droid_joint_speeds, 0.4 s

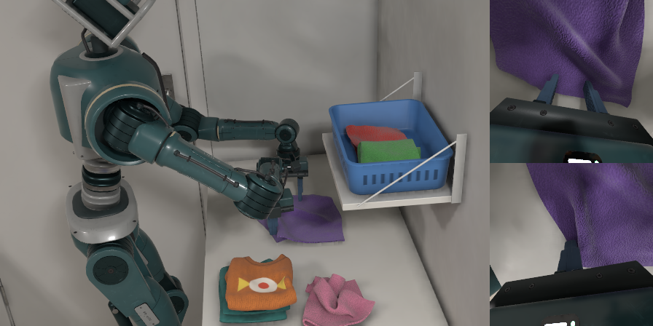R joints 56 26 -93 92 60 -67 -14, 399 -59 779, 1 12 -99, 100 -10 0, 0. L joints 36 6 -37 64 31 -90 -79, 499 86 778, -5 -11 -99, -95 31 1, 48. Torso joints 465. Base. Camera -25 -1564 1845, 20 85 -48, 96 -27 -8

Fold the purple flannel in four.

[-0.01, -0.01, 0.00, -0.02, 0.00, 0.01, -0.01, 1.00, 0.00, -0.01, 0.00, -0.04, 0.00, 0.03, -0.01, 0.56, 0.000, 0.000, 0.000, 0.000]
